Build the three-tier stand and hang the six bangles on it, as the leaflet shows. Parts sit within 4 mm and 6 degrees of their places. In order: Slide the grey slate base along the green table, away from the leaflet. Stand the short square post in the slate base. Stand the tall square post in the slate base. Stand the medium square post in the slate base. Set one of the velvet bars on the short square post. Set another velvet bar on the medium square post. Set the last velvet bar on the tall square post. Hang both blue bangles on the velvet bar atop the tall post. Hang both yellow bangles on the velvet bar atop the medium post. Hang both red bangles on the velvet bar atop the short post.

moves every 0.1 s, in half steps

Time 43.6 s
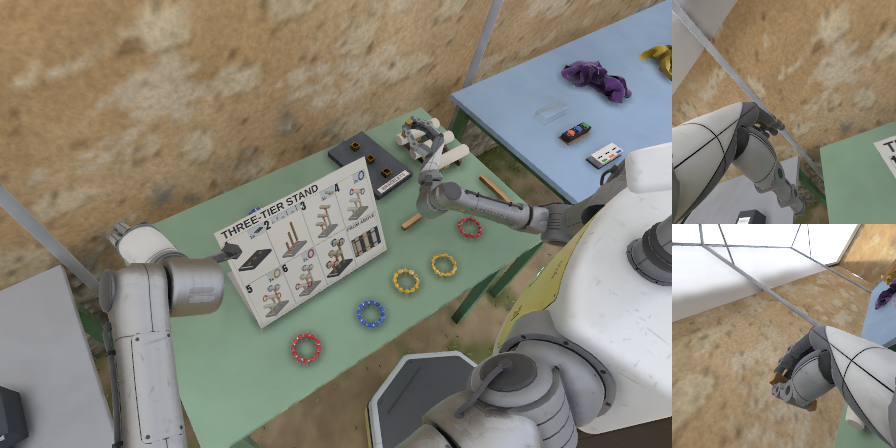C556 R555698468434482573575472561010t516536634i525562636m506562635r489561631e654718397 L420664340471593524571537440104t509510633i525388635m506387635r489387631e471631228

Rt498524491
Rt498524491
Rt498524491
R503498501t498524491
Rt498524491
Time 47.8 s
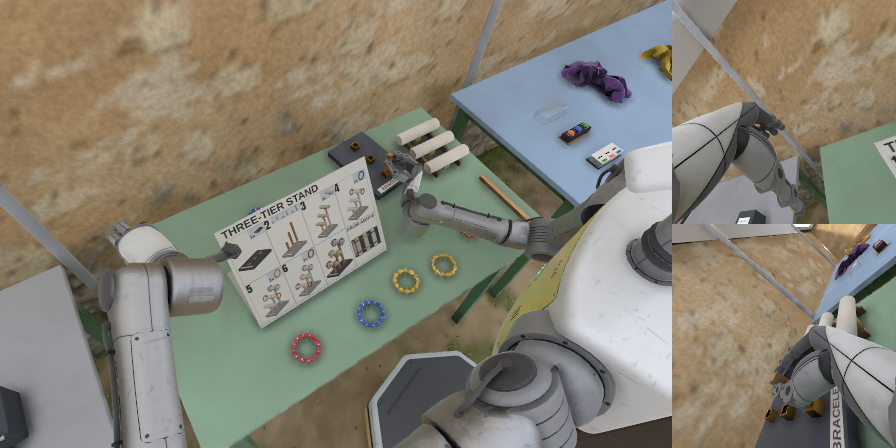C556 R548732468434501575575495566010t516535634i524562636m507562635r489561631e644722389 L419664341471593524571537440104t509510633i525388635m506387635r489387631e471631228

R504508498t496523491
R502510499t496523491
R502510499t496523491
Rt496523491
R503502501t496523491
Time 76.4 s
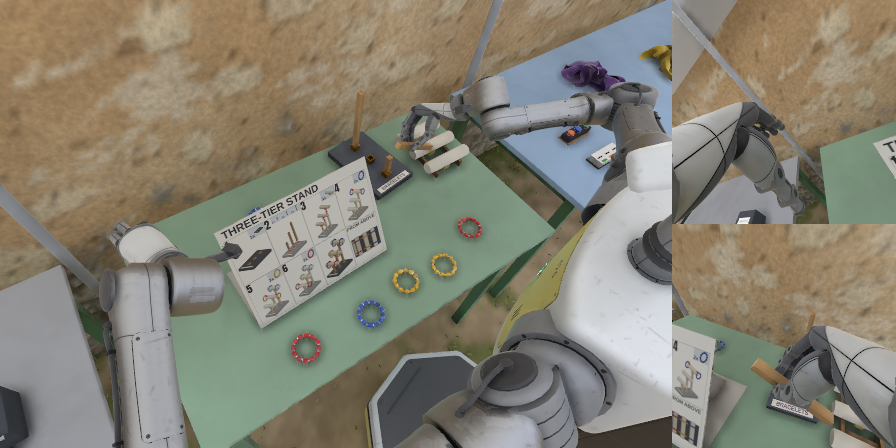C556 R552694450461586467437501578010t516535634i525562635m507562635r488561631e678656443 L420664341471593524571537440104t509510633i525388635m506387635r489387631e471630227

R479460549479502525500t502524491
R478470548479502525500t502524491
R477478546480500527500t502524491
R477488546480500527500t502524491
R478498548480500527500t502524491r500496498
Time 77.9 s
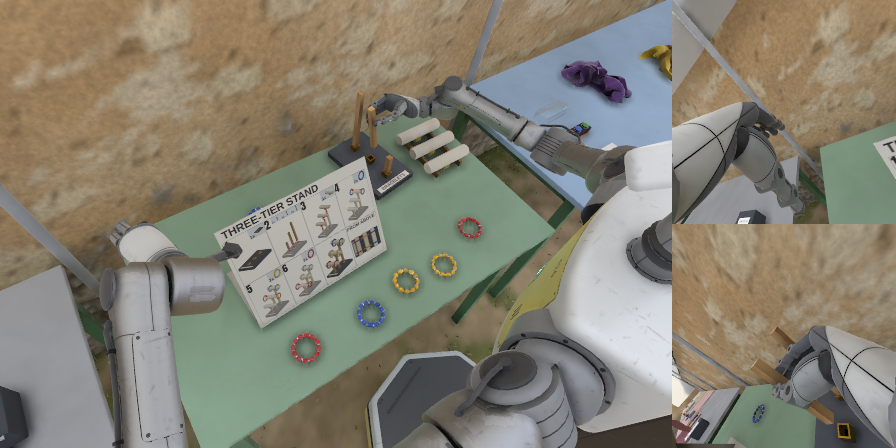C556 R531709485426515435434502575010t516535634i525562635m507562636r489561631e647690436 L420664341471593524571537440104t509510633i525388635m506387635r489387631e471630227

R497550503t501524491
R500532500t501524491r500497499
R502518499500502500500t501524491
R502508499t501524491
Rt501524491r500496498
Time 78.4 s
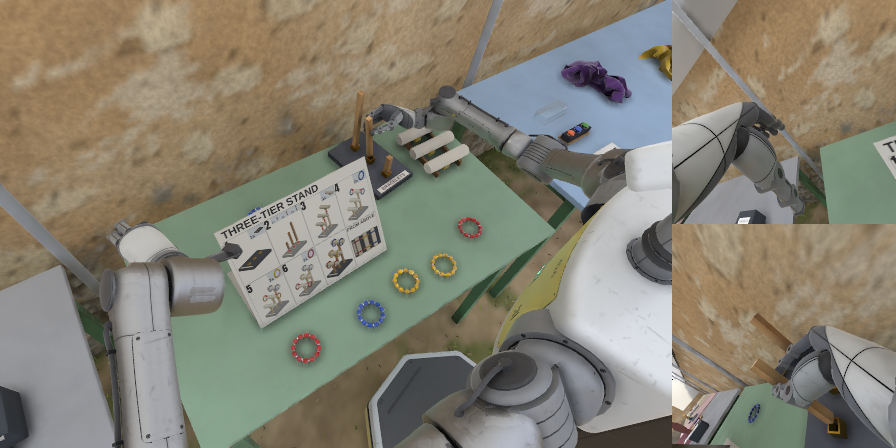C556 R531718485425513435434501575010t516535634i525562635m507562636r489561631e640693434 L420664340471593524571537440104t509510633i525388635m506387635r489387631e471630227

Rt501524491m499493497
Rt501524491
R504498498499500498500t501524491r500497499
R504498498496502491500t501524491
R504500498491502486500t501524491
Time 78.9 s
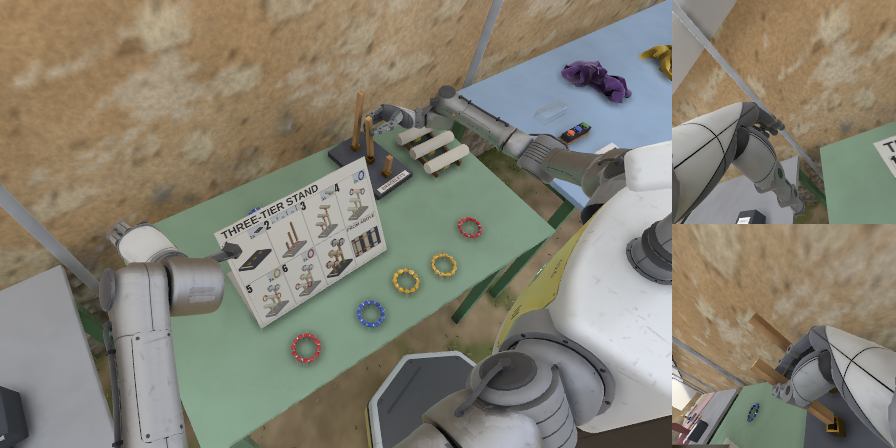C556 R531718485425514435435504576010t516535634i525562635m506562636r489561631e642693434 L420664341471593524571537440104t509510633i525388635m506387635r489387631e471630227

R501502497493502490500t501524491
Rt501524491
R499502498t501524491
R499502498t501524491
R497502499t501524491
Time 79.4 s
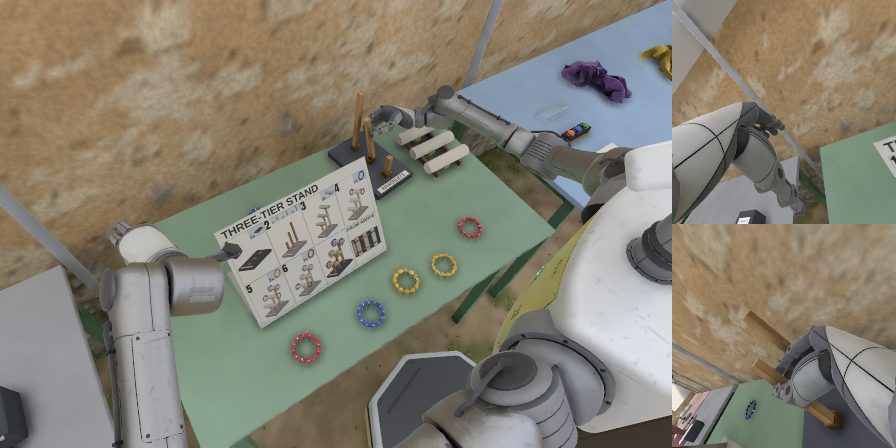C556 R530719485425515435436510576010t516535634i525562635m506562636r489561631e643692435 L420664341471593524571537440104t509510633i525388635m506387635r489387631e471630227

R497502499t501524491
R497502499t501524491
R497500499t501524491
R504500498503500505500t501524491
R510502498502500510500t501524491
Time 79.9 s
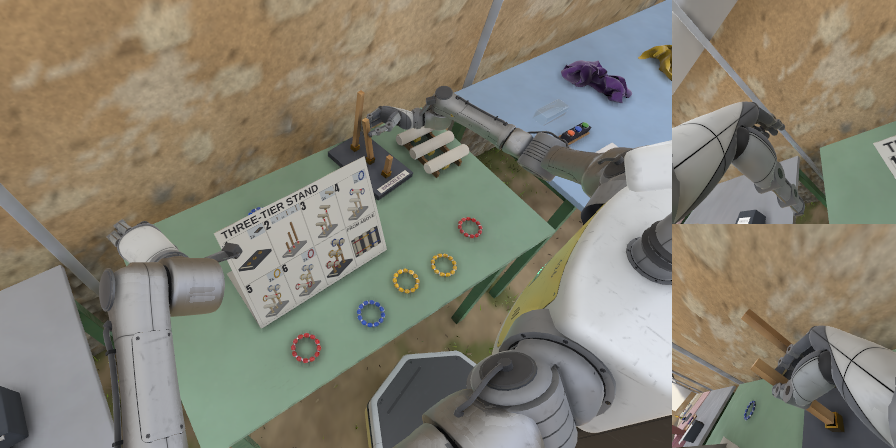C556 R530720485425515435436508576010t516535634i525562635m506562636r489561631e641692435 L420664341471593524571537440104t509510633i525388635m506387635r489387631e471630227

R514504498501500513500t501524491
R514502498501500511500t501524491
R513502499501500511500t501524491
R512502497501500511500t500524491
R512502497501500511500t500524491
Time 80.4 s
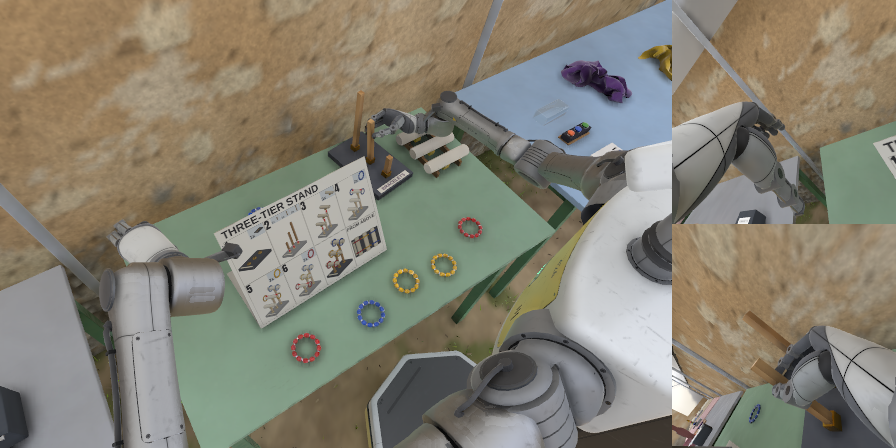C556 R533721485424508435435501576010t516535634i525562635m506562636r489561631e639696431 L420664341471593524571537440104t509510633i525388635m506387635r489387631e471630227

R513502499501500511500t500524491
R512502497501500511500t500524491
R512506497500500509500t500524491
R510506498t500524491
R504506498t500524491r500496498
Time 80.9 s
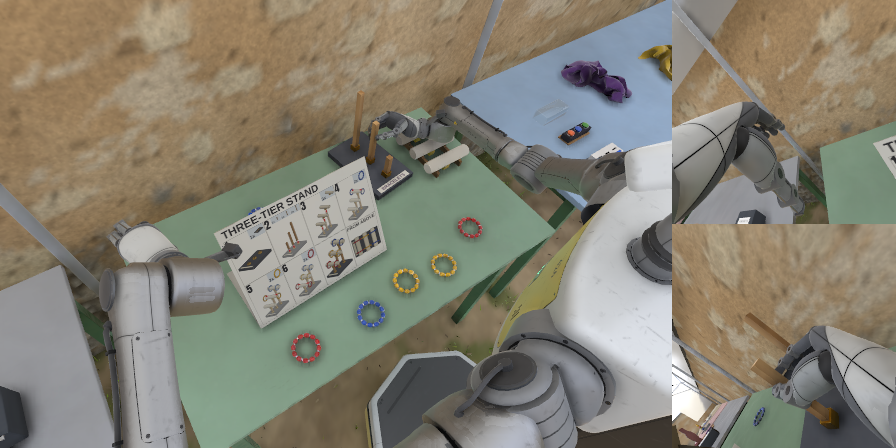C556 R535722485424502435435496576010t516535634i525562635m506562636r489561631e637698429 L420664341471593524571537440104t509510633i525388635m506387635r489387631e471630227

R502508499t500524491
R502510499t500524491
R501506497t500524491r500497499
Rt500524491
R504500498t500524492
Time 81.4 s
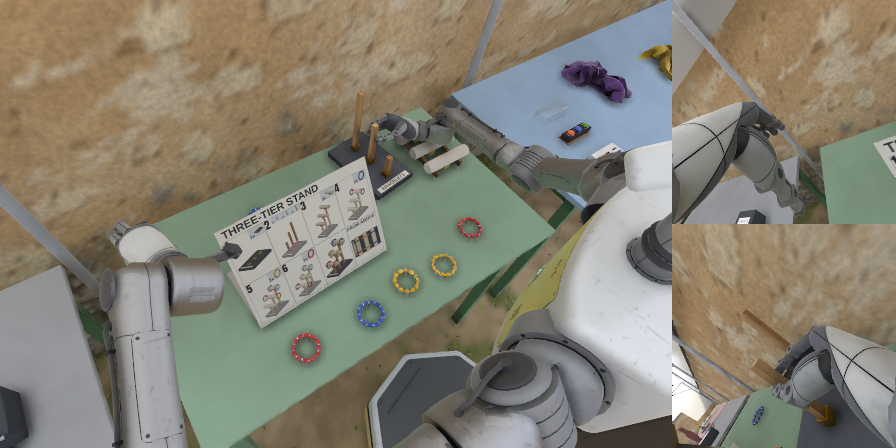C556 R535724485424502435435496576010t516535634i525562635m506562636r489561631e636698429 L420664341471593524571537440104t509510633i525388635m506387635r489387631e471630227

Rt500524492
Rt500523492i498487495
Rt500511497i499494498m500497499r500498499
Rt500500499i499500500m500500501r500501500
Rt500499500i500501500m500501500
Ri500501500r500501500
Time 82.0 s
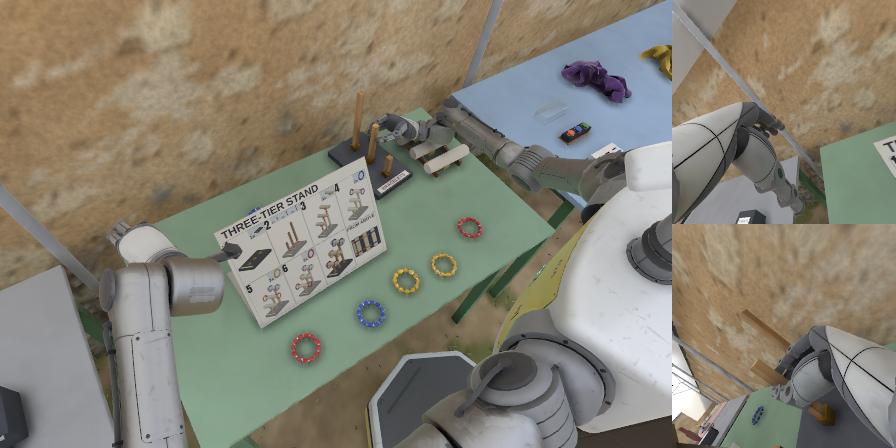C556 R535725485424502435435496576014t516533634i525563636m506563636r489562631e636698429 L420664340471593524571537440104t509510633i525388635m506387635r489387631e471630227

Rt500500499i500501500m500501499r500501500
Rt500500499i500502500m500502500r500502500
Rt499496500i500506500m500506500r500506500
Rt499493500i500509500m500510500r500510500
Rt498491501i500511500m500511500r500512500
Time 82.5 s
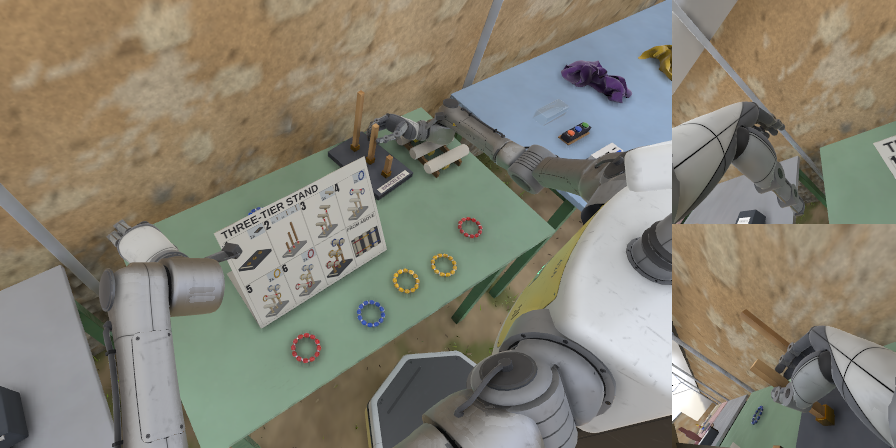C556 R535725485424502435435496576024t515529634i525569636m506569636r489569631e636698429 L420664341471593524571537440104t509510633i525388635m506387635r489387631e471630227

Rt498490500i500511500m500511500r500511500
Rt498490500i500511500m500511500r500512500
Rt498490500i500510500m500510500r500511500
Rt499494500
Rt500498500
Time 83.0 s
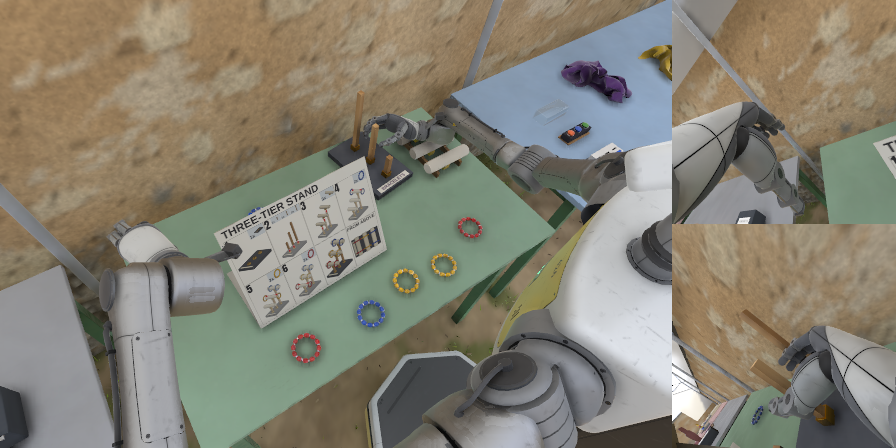C556 R535725485424502435435496576055t513515634i525586636m506586636r489586631e636698429 L420664341471593524571537440104t509510633i525388635m506387635r489387631e471630227

hold
hold
R504496500
R509496505
R516496510e495486513
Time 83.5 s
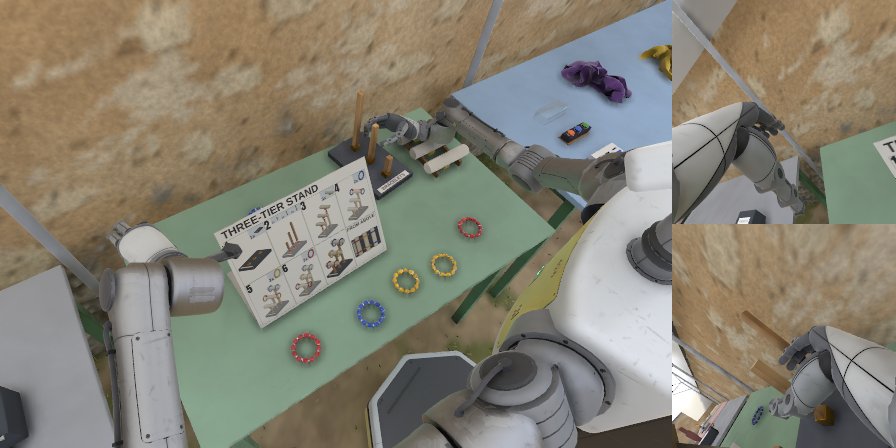C556 R536724486424502435435496576055t513515634i525586636m506586636r489587631e636698430 L420664341471593524571537440104t509510633i525388635m506387635r489387631e471630227

R524494518e495482518
R533490524e500480520
R542484529501500497500e509480520
R545480525502498490500
R542480518502498481500
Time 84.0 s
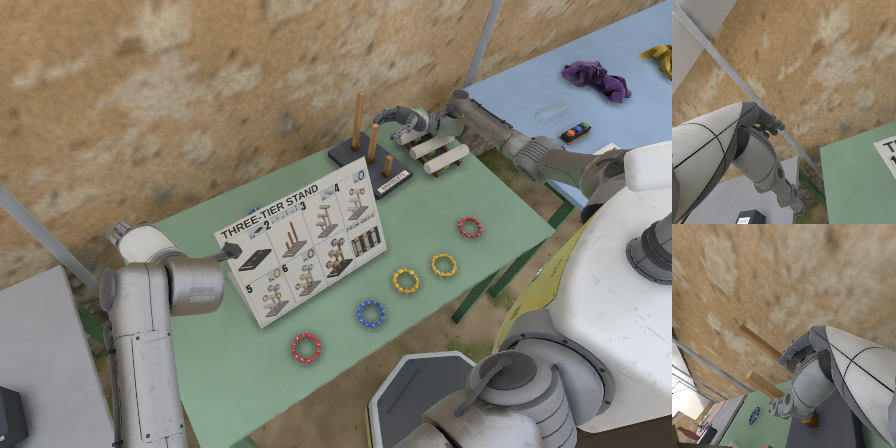C556 R543723492424503435435497576055t513515634i525586636m506586636r489587631e640693434 L420664341471593524571537440104t509510633i525388635m506387635r489387631e471630227

R537486509502498475500
R535492499503500468500
R531494496504500465500
R533494496506500464500
R533496496506502464500
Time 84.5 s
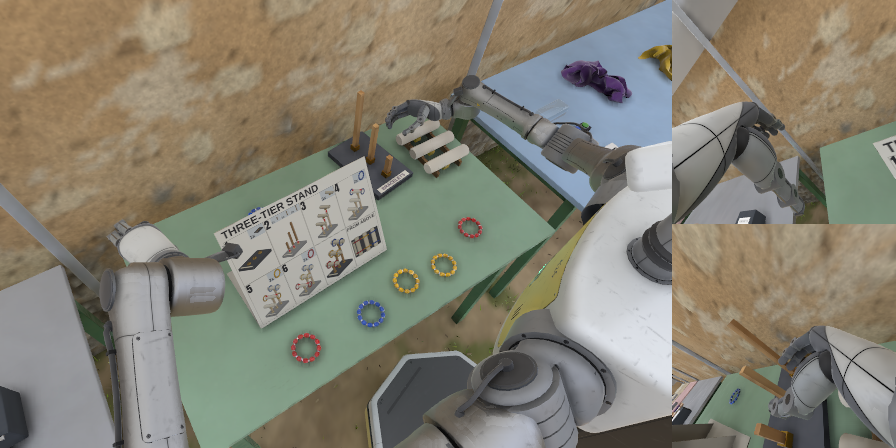C556 R554721493429528435436514576055t513515634i525586636m506586636r489587631e657685438 L420664341471593524571537440104t509510633i525388635m506387635r489387631e471630227

R533496496506504464500
R533496496507504464500
R533494496508504465500e539432522
R533496496511504466500e535430519
R536496497512506468500
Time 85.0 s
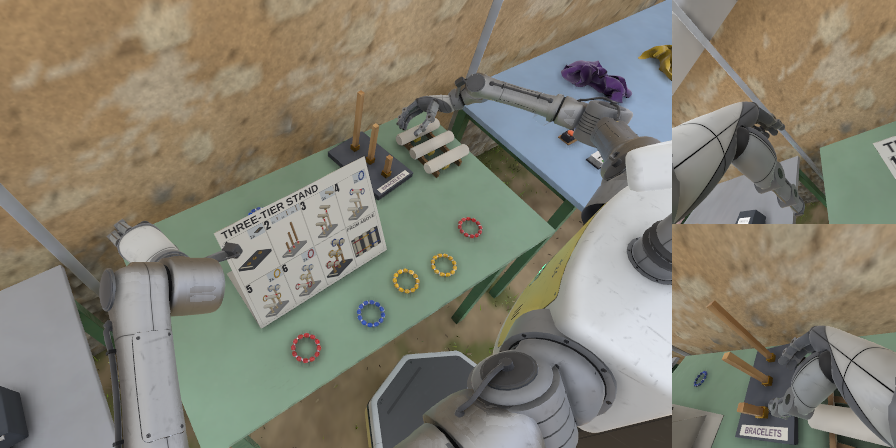C556 R563722493440554441447528580055t513515634i525586636m506586636r489587631e670668443 L420664341471593524571537440104t509510633i525388635m506387635r489387631e471630227

R536496497513506467500
R534496497513506467500
R534496497514506469500
R534498497515506471500
R533498496518506472500
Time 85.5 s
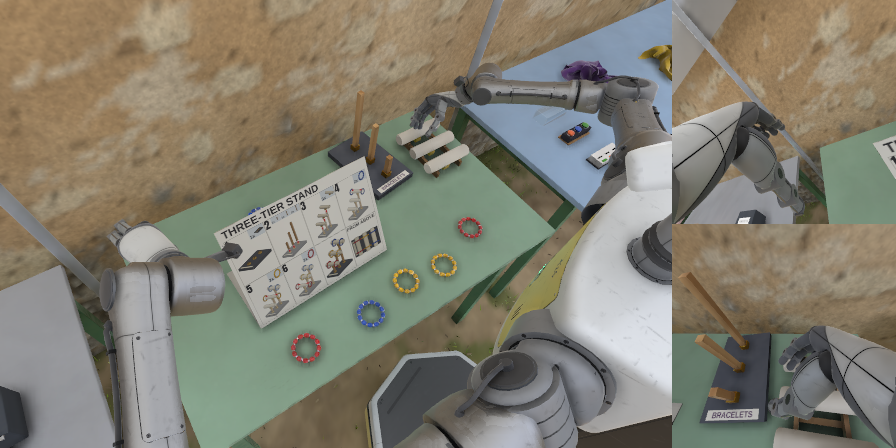C556 R572722493455575451460531586055t513515634i525587636m506586636r489587631e676653445 L420664341471593524571537440104t509510633i525388635m506387635r489387631e471630227

R533498496520506471500
R535498495522506472500
R534498493526506475500
R533502491527504477500
R532502492527502478500
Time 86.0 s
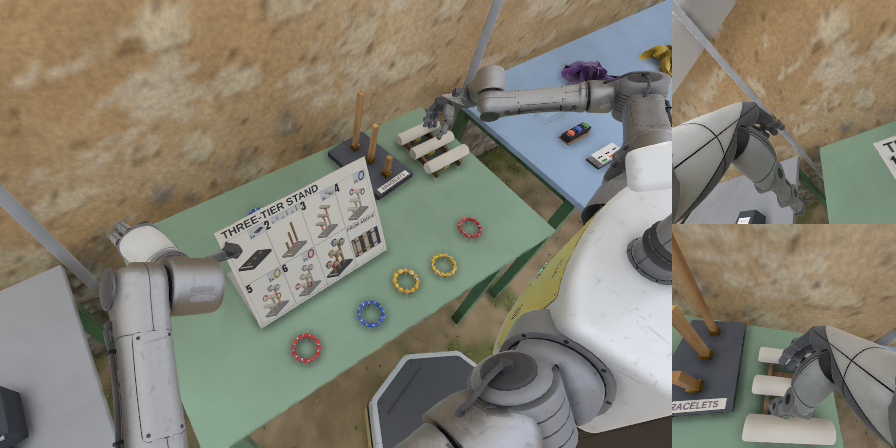C556 R583723493475593473473520594055t513515634i525587636m506586636r489587631e681649443 L420664341471593524571537440104t509510633i525388635m506387635r489387631e471630227

R531500490529500482500
R530502488530496484500
R530504484531494486500e516508488
R528504480533492489500e519512484
R526504479532488492500e525510482
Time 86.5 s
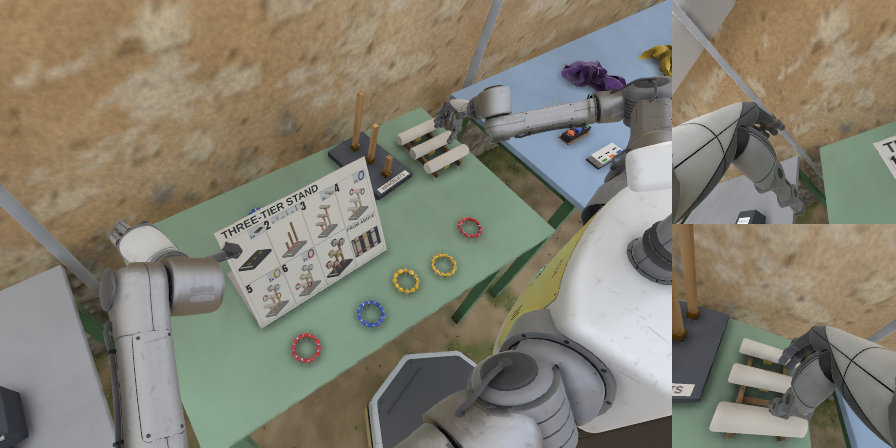C556 R591724491489599501471496596055t513515634i525587636m506586636r489587631e687651440 L420664341471593524571537440104t509510633i525388635m506387635r489387631e471630227

R524504476530486497500e528516476
R523506469529482500500e535516471
R522506468526478503500
R520510467522476505500
R517518470516478506500
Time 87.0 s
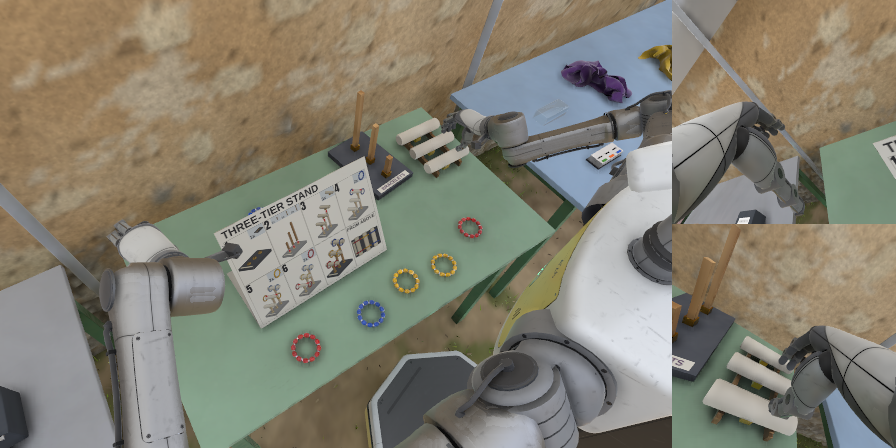C556 R597726484487596525455472585055t513515634i525587636m506586636r489587631e696654432 L420664341471593524571537440104t509510633i525388635m506387635r489387631e471630227

R511528477511484506500
R508532488507488506500
R504530494
R500522500501498502500
R500512500
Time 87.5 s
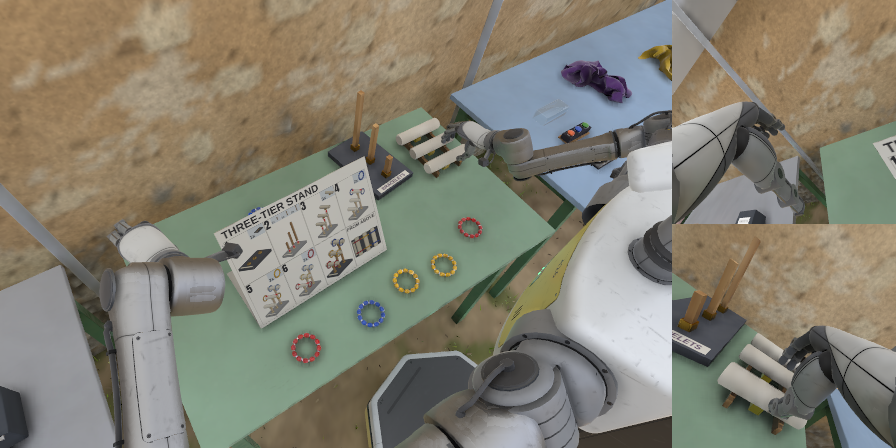C556 R598733481481594528449466579055t513515634i525587636m506586636r489587631e700662425 L420664341471593524571537440104t509510633i525388635m506387635r489387631e471631228

hold
hold
R501498497
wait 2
R499498498
hold
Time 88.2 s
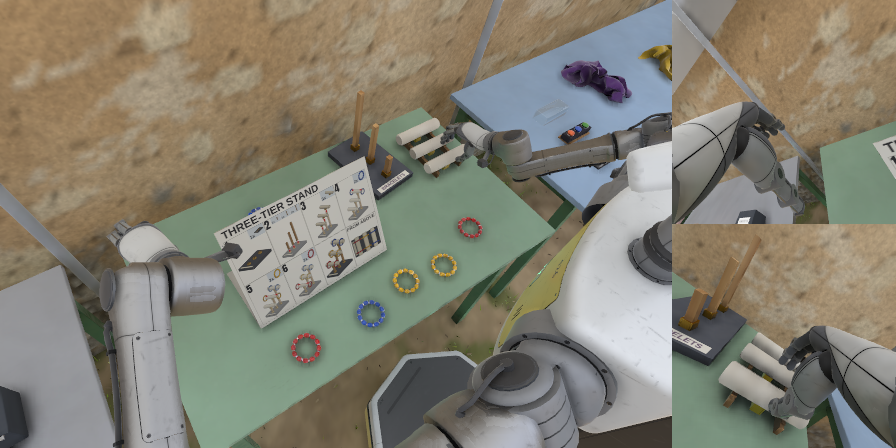C556 R598734482481594529449466579055t513515634i525587636m506586636r489587631e700663425 L420664341471593524571537440104t509510633i525388635m506387635r489387631e471631228

hold
R501500497
R500508500
R499518503
R497532503e487524500
R497542503e484532499
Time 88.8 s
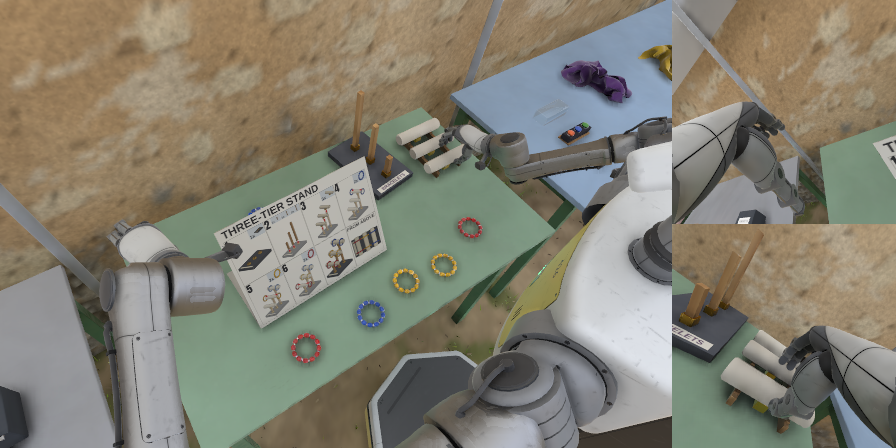C556 R597738482481594529449466579055t513515634i525587636m506586636r489587631e698666425 L420664341471593524571537440104t509510633i525388635m506387635r489387631e471630228

R498540505501498497500e486536493
R498532505e488532492
R499520503500500500500e489520496
R502512499
hold
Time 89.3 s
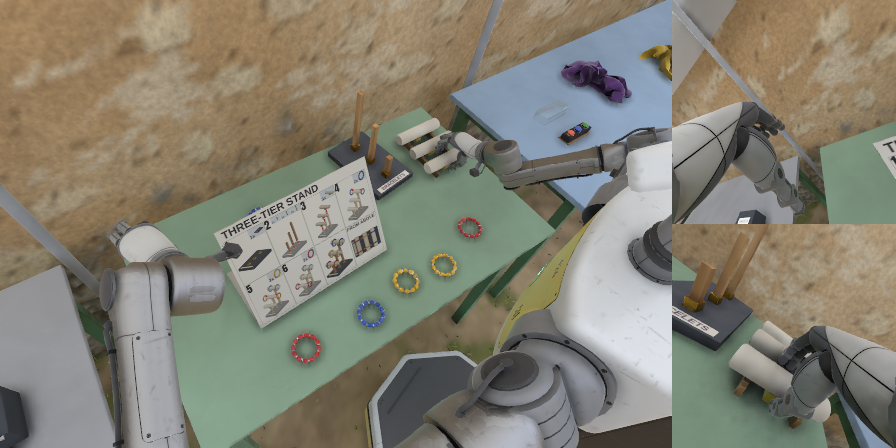C556 R596746483481594529448466579055t513515634i525587636m506586636r489587631e696673423 L420664341471593524571537440104t509510633i525388635m506387635r489387631e471630228

hold
hold
Rt501505500i500496500m500496500r500497500
Rt501506500i500495500m500494500r500495500
Ri500495500m500494500r500495500
Rt501504500i500494500m500494500r500495500
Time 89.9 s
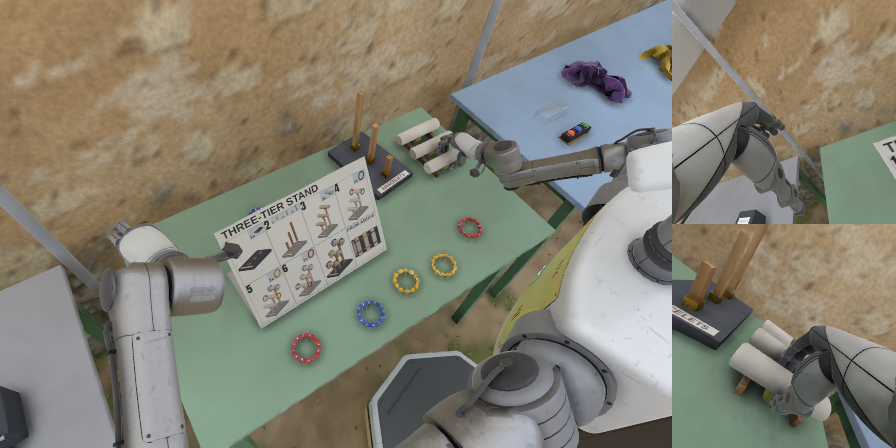C556 R597746483481594529448466579044t514520634i525581636m506580636r489582631e696673423 L420664341471593524571537440104t509510633i525388635m506387635r489387631e471631228

Rt501504500i500494500m500494500r500495500
Rt501504500i500494500m500494500r500495500
Rt501504500i500494500m500494500r500495500
Rt500499500i500494500m500499500r500495500
Rt501508499i499496499m500497499r500493500
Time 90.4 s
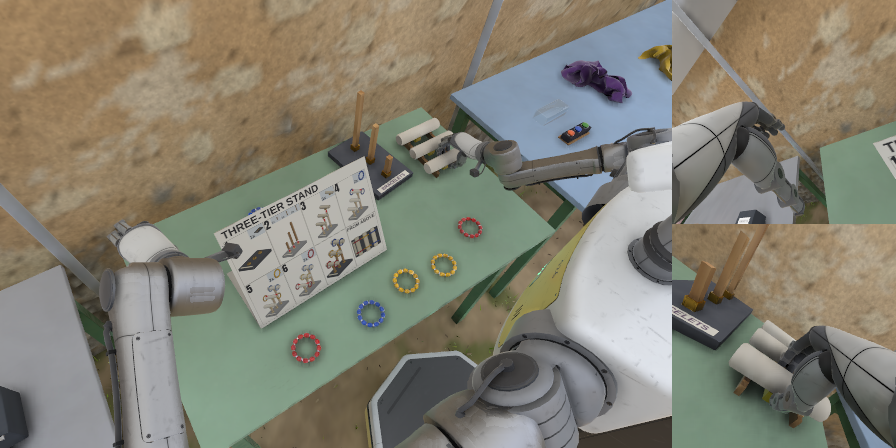C556 R596746483481594529448466579037t514521635i525574636m506575636r489575631e696673423 L420664341471593524571537440104t509510633i525388635m506387635r489387631e471631228

Rt501517497i499493498m500495498
R501498497t502525494i499490497m500494498r500497499
R501492497t502524494m500494498r500496499
R502482499t502525494i499488497m500492498
R499468498t502524494r500496499
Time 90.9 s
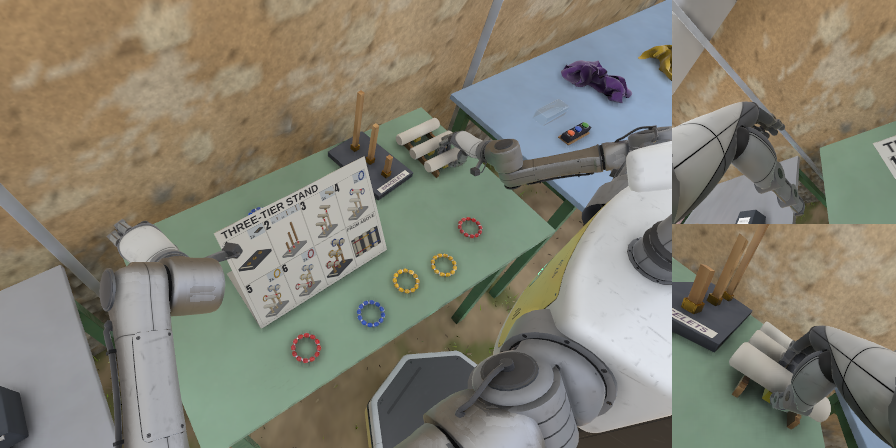C556 R597744483482594529448466579034t514523634i525574636m507574636r489574632e696672423 L420664341471593524571537440104t509510633i525388635m506387635r489387631e471631228

R497452493t502524494
R490438489t502524494
R480430481500498496500t502524494e494446534
R464430470499496494500t502524494e481450540
R449438462498496492500t502524494e468466541
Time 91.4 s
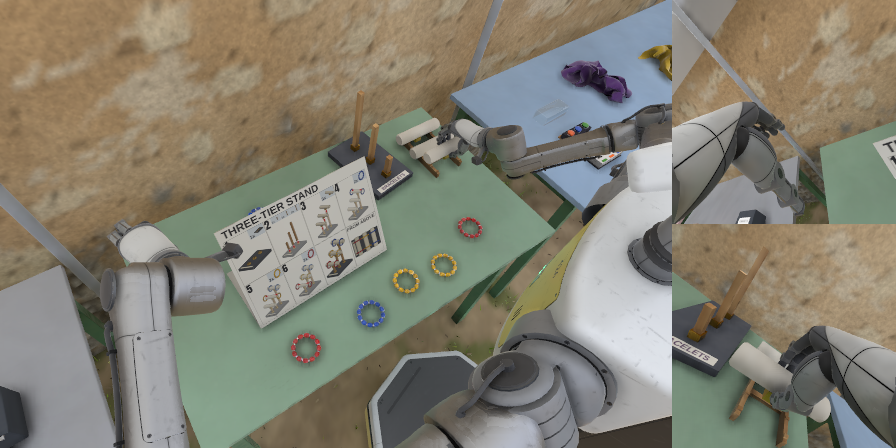C556 R591728478484595528446468578034t514523634i525574636m507574636r489574632e696660430 L420663341471593524571537440104t509510633i525388635m506387635r489387631e471631228

R438444461498494490500t502524494e455484541
R431448466499494487500t502524494e445494543
R426450475499494487500t502524494
R424456483497492488500t502524494
R422458488497492488500t502524494
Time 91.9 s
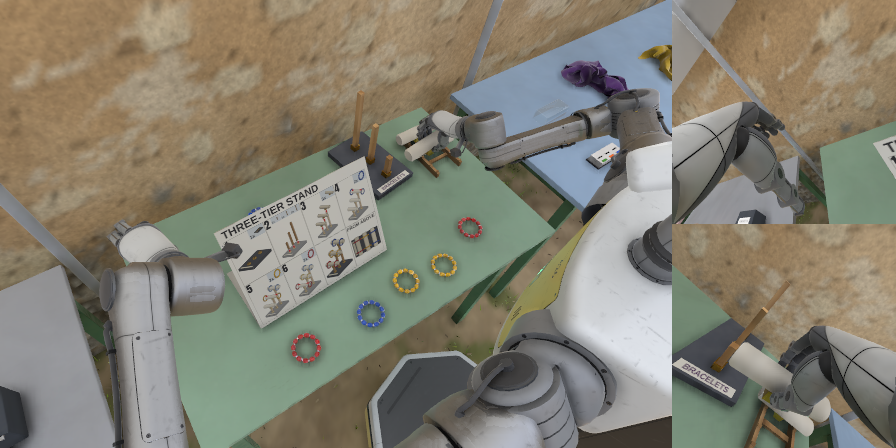C556 R573716472492596526439475575034t514523634i525574636m507574636r489574632e681659440 L420664341471593524571537440104t509510633i525388635m506387635r489387631e471631228

R419464491499494489500t502524494
R414470491499494489500t502524494
R412480490498494490500t502524494
R412488490498494492500t502524494e398522523
R424502489499496494500t502524494
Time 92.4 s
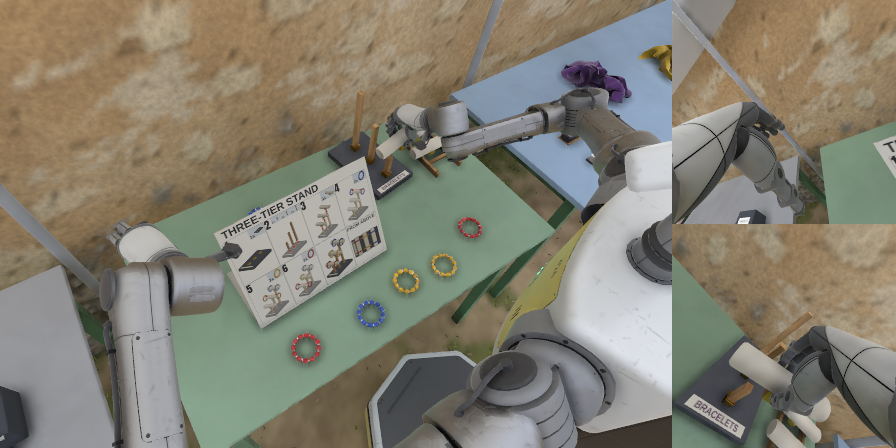C556 R548711469501597524433483572034t514523634i525574636m507574636r489574632e656665448 L420664341471593524571537440104t509510633i525388635m506387635r489387631e471630227

R441514492499496494500t502524494
R464524494t502524494
R481526498t502524494
R496522500t502524494
R502516499t502524494
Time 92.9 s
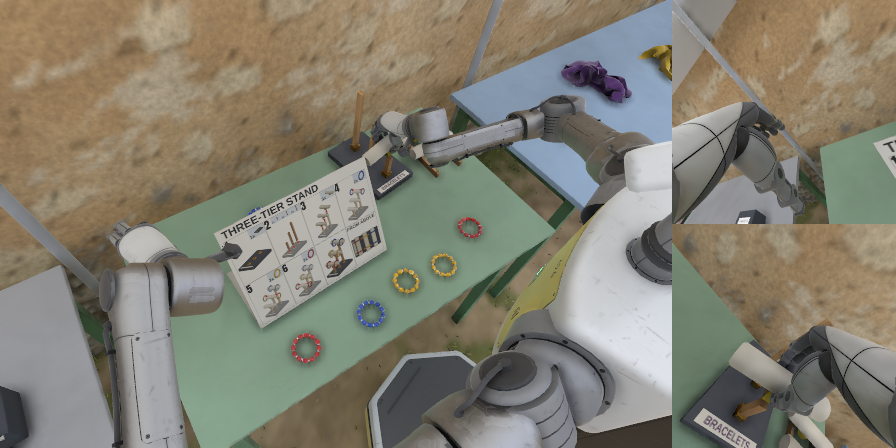C556 R541717469503597524431485571034t514523634i525574636m507574636r489574632e646671448 L420664340471593524571537440104t509510633i525388635m506387635r489387631e471630227

Rt502524494
Rt502524494
R502498499t502524494
Rt502524494
Rt502524494
Rt502524494
Rt502524494
R504496500t502524494
Rt502524494
